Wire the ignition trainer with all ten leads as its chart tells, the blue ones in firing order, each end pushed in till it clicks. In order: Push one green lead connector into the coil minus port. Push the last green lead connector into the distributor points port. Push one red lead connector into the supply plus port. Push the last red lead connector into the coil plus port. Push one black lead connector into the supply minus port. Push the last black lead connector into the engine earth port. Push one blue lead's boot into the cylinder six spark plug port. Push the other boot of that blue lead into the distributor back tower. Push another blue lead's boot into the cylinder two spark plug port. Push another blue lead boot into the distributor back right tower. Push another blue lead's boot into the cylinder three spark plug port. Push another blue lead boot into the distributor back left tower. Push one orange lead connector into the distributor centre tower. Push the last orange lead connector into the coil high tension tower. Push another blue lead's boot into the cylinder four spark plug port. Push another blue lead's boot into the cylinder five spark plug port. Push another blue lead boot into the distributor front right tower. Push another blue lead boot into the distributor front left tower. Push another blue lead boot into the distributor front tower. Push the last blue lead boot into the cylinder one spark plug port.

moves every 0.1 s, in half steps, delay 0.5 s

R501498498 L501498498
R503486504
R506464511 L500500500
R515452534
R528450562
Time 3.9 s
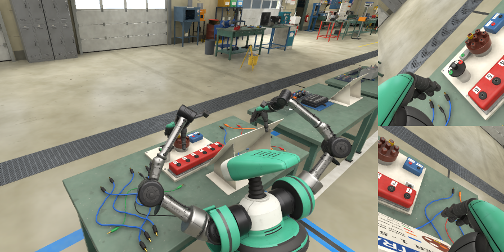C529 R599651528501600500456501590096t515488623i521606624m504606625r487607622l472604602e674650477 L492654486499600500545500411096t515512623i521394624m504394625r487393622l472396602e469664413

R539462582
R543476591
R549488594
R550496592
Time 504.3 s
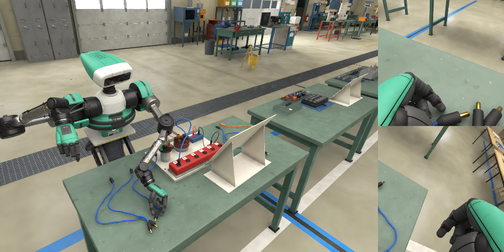C529 R388651446500600500551500414016t515525624i516568625m506544574r490540566l479539560e301641484 L472727444495577436400501508010t515471625i516435626m506457574r490460566l479461560e471672556

Lt501485494i502514494m500500497r500500497l500500498
Lt502478491i504521491l500500497
Lt501479492m500500497r500500497
Lm500500497r500500497l501500497
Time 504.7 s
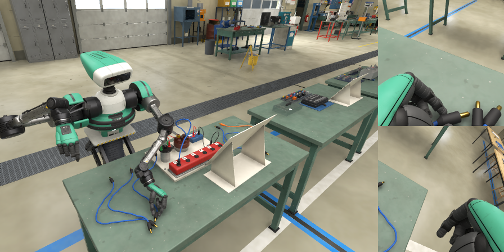C529 R388651446500600500551500414016t515525624i516568625m506544574r490540566l479539560e301641484 L472727444495577436400501508005t515468625i516440626m506457574r490460566l479461560e471672556

Lm500500497
Lt501481493m500500497r500500497l501499498
L500500500m500500497r499500497l500500498
L500484496500502500500
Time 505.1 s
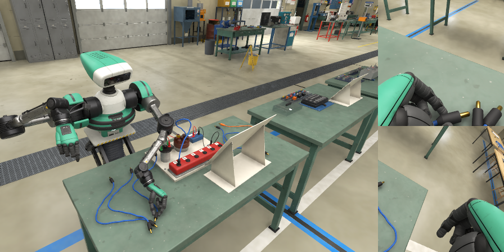C529 R388651446500600500551500414016t515525624i516568625m506544574r490540566l479539560e301641484 L471728444495577436400501508002t516466624i518441625m506457572r491460564l479461557e471673556

L501460489500504500500t502481493m500500497r500499497l500500498
L498428486500510500500t503485495i499516494m500500497r500499498l500499498e516464499
L495406487498514499500t504491498i498510497r500499498e525454503
L493394492497520501500t504492498i498509497m500499498r500499499l500499499e534452512
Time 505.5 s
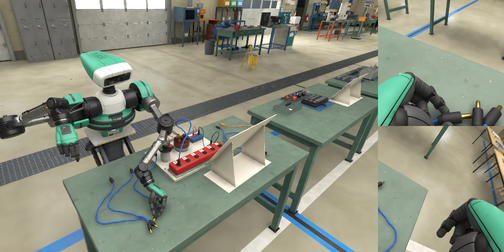C529 R388651446500600500551500414016t515525624i516568625m506544574r490540566l479539560e301641484 L471728444495577436400500508002t516466624i520441625m506456568r491460560l479460554e471673556

L487396499497528501500t503492498i500509497l500499499e539456521
L489400504495536502500t502489497i501510497r500499499e545458532
L489408508493542501500t501487496i502512496r499499499l500499499e547464537
L490416513492544503500t501485495i502514495r499498499e545470541
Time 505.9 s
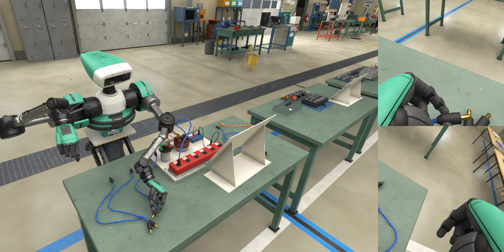C529 R388651446500600500551500414016t515525624i516568625m506544574r490540566l479539560e301641484 L471714441492577436401501514003t515466624i517441625m506456564r490460557l479460552e474666556

L488422516493546506500t501483494i502516494e539474540
L485420517490546506500t502481493i503518492e534474540
L484420519489546508500t502480493i504520492
L484418524489540510500
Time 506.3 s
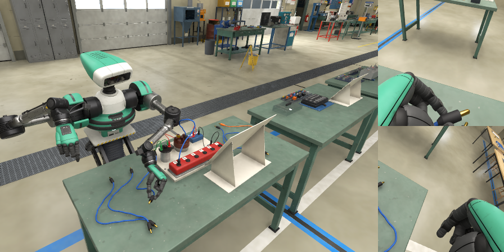C529 R388651446500600500551500414016t515525624i516568625m506544574r490540566l479539560e301641484 L468693442475575438407501538004t517467624i516441625m506455563r490458556l478459551e483657562

L484410525485534513500i503519492
L481408526483522516500
L479406530484510519500e516486527
L478406532483504523500t502482494i501517493m500499500e516484527
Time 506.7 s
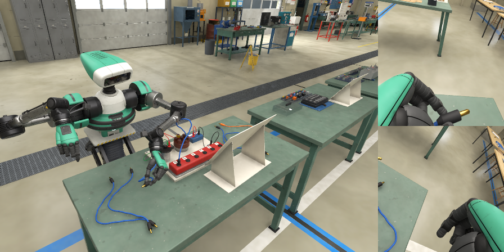C529 R388652446500600500551500414016t515525624i516568625m506544574r490540566l479539560e301641484 L463677446453570446425500566003t517466624i516441625m506455563r490457556l478458550e490652570

L478404532482502525500t502484494i501515494e514490527
L477410529481500526500t502487495i501513495e513498524
L477410529479500526500t502490497i501509497e510498520
L479414530478500527500t501491498i501508498e509502519
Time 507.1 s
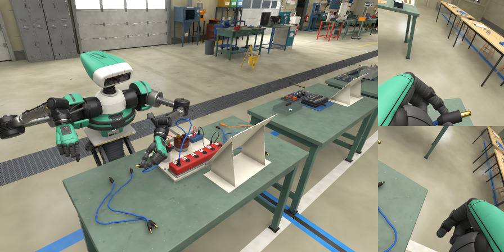C529 R388652446500600500551500414016t515525624i516568625m506544574r490540566l479539560e301641484 L459657452437558448436500577003t516466624i517441625m506455563r490457556l478458550e494649576

L477410529477502529500e506504516
L477414529477502531500i501509497e506508511
L478414527475500530500
L479416526475500530500t501491497
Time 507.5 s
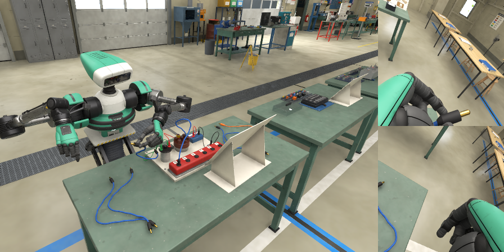C529 R388652446500600500551500414016t515525624i516568625m506544574r490540566l479539560e301641484 L453637458428537441437500577004t517467624i516441625m506455563r490457556l478458550e497648582

L479416526475500530500
L479416526477500531500
L480414524477500531500t502490497i502510497
L483418521479500526500t502487496i502512496e483518470
